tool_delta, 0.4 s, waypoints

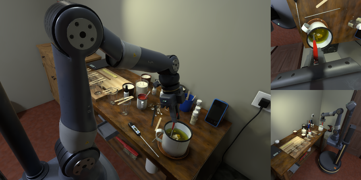R 184 425 464, 27 94 -21, 61 0 79, 15. Base. Camera 618, 2 54 84, 100 -4 0

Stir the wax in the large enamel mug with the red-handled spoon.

R468545512501500500493 B500500500
